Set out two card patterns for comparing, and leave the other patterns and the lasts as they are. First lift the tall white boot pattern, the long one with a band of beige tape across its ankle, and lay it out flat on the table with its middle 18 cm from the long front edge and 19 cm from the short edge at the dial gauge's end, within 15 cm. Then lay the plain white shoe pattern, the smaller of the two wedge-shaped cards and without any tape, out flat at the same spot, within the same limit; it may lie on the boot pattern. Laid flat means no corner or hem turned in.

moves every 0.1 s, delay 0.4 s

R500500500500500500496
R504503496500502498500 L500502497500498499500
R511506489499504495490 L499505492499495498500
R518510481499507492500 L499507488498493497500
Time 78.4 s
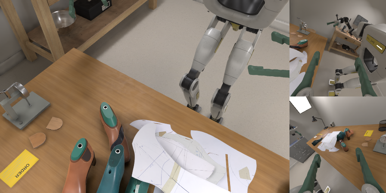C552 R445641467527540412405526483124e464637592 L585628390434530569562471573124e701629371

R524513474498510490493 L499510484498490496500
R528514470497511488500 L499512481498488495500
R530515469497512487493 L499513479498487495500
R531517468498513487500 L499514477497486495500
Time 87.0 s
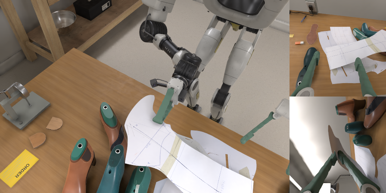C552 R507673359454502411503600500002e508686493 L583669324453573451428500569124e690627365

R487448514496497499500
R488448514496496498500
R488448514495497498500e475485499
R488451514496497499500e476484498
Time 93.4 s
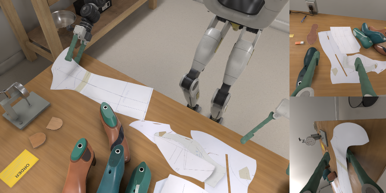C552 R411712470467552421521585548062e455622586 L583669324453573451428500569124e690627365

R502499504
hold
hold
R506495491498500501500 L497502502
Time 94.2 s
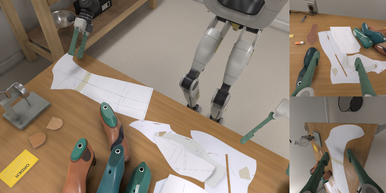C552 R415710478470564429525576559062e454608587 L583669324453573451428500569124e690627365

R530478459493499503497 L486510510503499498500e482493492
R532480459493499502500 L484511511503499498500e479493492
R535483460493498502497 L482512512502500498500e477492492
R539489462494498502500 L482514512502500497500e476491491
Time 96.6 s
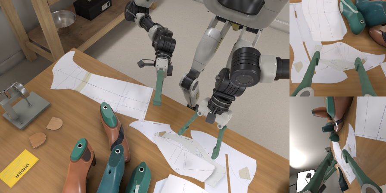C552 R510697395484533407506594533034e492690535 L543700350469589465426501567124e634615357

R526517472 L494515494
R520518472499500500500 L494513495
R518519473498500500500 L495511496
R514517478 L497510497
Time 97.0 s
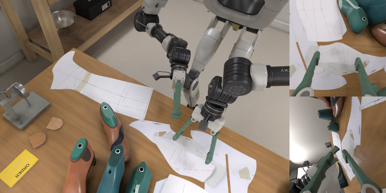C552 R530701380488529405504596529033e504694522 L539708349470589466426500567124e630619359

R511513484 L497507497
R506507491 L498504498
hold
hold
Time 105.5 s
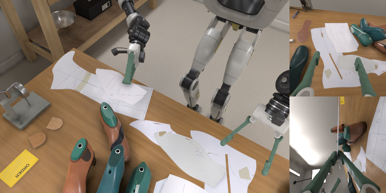C552 R478685410480514403503599514001e471673557 L572681329453574451428500569124e681610359

R454510530501502500500e488468520
R456512529501502500500
R460517525502502499500
R467523521503501499500
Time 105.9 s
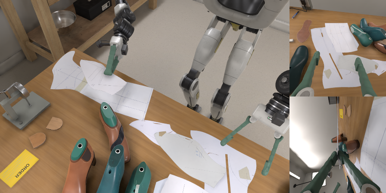C552 R459688425478516404504599515001e463658571 L572681329453574451428500569124e681610359

R476527515503501499500
R483530511504501499500
R489531508504501499500
R491530507504500499500
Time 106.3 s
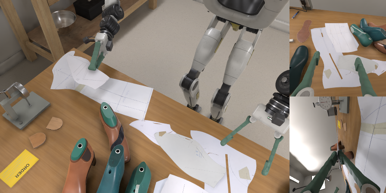C552 R441694437476518405505598518001e459646578 L572681329453574451428500569124e681610359

R493528505504500499500
R494523504504501500517
R497513502
R499504501
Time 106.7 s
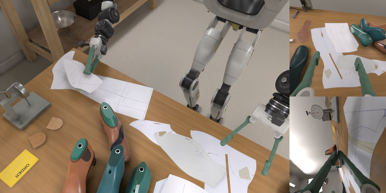C552 R434707441476523406506597523001e460647579 L572681329453574451428500569124e681610359

hold
hold
hold
hold
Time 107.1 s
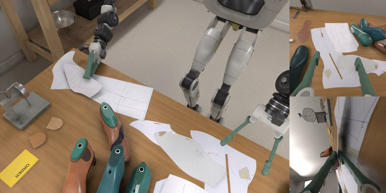C552 R432714443475527407507596526001e461650577 L571681329453574451428500569124e681610359

hold
R500500500500500499510
R500498499504500499500
R499496499508500498520
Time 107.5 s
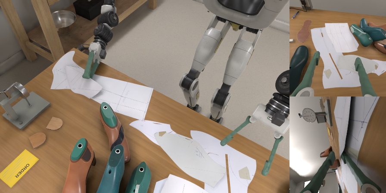C552 R432714443475527407507596527019e461650578 L572681329453574451428500569124e681610359

R499494498513500497500
R500494499516499496523
R501495502518499496500
R502495507518500496510
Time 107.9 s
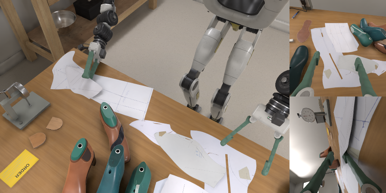C552 R432714443475530408508596529029e461649578 L572681329453574451428500569124e681610359

R504491519515500496500
R506484530511500497510
R507469529507500498500
R506456522504499499512
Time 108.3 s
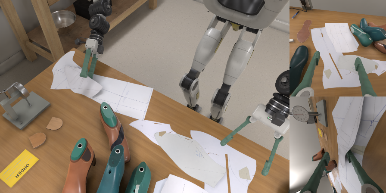C552 R432712443478553418513585551061e455640577 L572681329453574451428500569124e681610359

R504452515503499499500
R503455512502499499506
R502463509
R502474507501500499500
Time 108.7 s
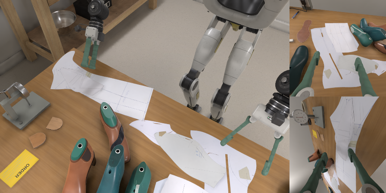C552 R435702454480565426517576562076e452624581 L572681329453574451428501569124e681610359

R501487503
R500496500
hold
hold
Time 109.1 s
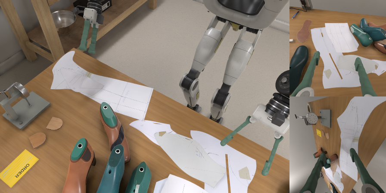C552 R436684459481567428517575564087e453606586 L572681329453574451428500569124e681610359

hold
hold
hold
hold
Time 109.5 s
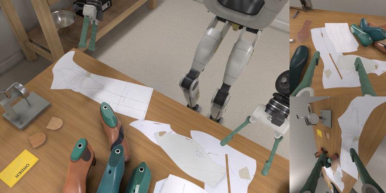C552 R436682459481567428517574565087e453603587 L571681329453574451428500569124e681610359

hold
hold
hold
hold
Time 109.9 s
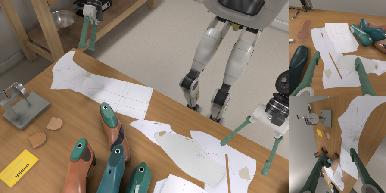C552 R436682459481567428517574565087e453603587 L572681329453574451428500569124e681610359

hold
hold
hold
hold
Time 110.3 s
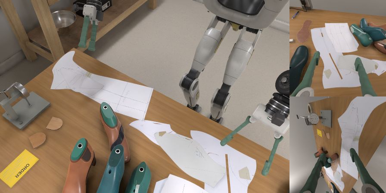C552 R436682459481567428517574565087e453603587 L571681329453574451428500569124e681610359

done
